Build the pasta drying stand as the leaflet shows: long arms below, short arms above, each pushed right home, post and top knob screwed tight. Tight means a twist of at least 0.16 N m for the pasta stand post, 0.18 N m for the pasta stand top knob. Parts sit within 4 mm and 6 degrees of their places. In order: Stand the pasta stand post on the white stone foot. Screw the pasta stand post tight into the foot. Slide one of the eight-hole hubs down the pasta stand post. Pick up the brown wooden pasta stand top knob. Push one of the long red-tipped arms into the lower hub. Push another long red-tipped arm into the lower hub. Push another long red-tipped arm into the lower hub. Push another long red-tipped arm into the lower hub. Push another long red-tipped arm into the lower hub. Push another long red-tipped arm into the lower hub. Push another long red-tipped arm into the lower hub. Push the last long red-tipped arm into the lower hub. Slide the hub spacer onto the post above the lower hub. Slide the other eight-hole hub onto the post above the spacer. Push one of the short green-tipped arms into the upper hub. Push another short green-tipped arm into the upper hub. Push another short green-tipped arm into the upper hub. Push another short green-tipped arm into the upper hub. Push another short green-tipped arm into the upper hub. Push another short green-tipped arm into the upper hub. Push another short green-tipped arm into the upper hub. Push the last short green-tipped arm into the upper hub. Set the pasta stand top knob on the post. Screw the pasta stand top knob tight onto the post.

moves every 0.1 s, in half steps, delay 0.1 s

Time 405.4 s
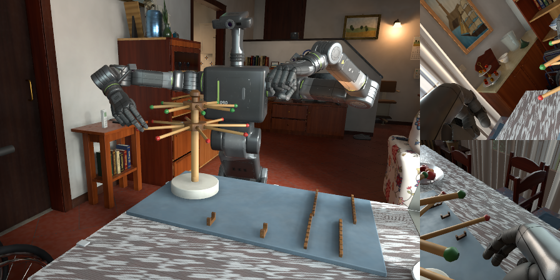C514 R443550496556582512521500402046t515516624i524578626m506577626r490540566l478539560e399512591 L549521466463591479579542544007t517469606i518437608m507457574r490460566l479461560e642522527

R504506493
hold
R502498501
hold
hold
R481464507498500499500e498486511
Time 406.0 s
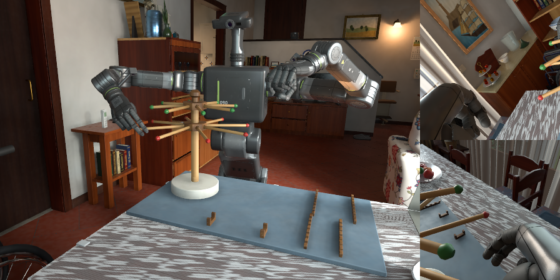C514 R444552495556582512521500402046t515516624i524578626m506577626r490540566l478539560e399512590 L549521466463591479579542544007t517469606i518437608m506457574r490460566l479461560e642522527

R461432513497500498500e496478517
R435416520492498497500
R421428528490498496500
R409436527497500498500
R410440526505500503500
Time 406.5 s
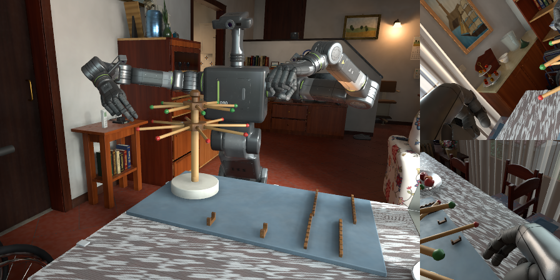C514 R431537499558581509521495402046t515516624i524578626m506577626r490540566l478539560e398510595 L549521466463591479579542544007t517469606i518437608m506457574r490460566l479461560e642522527

R428450520508500505500
R450462516e505478492
R476478508503500502500
hold
R501498503
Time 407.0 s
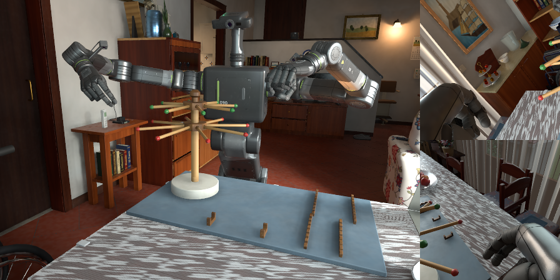C514 R417528502556582512521499402046t515516624i524578626m506577626r490540566l478539560e399506594 L549521466463591479579542544007t517469606i518437608m507457574r490460566l479461560e642522527

hold
hold
hold
hold
hold
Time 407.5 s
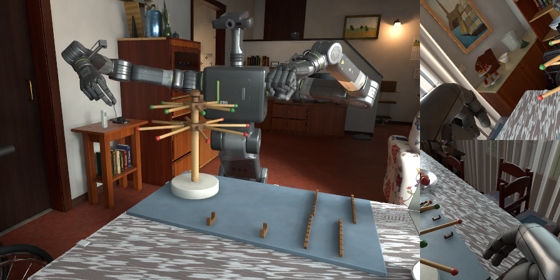C514 R417528502556582512521500402046t515516624i524578626m506577626r490540566l478539560e399506594 L549521466463591479579542544007t517469606i518437608m507457574r490460566l479461560e642522527

hold
hold
hold
hold
hold
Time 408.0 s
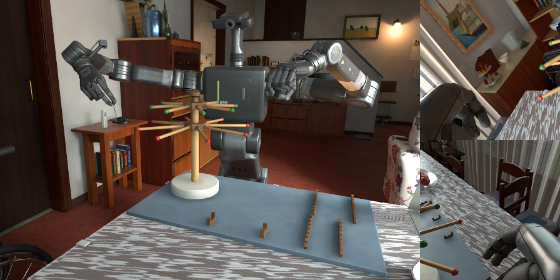C514 R417528502556582512521500402046t515516624i524578626m506577626r490540566l478539560e399506594 L549521466463591479579542544007t517469606i518437608m506457574r490460566l479461560e642522527

done
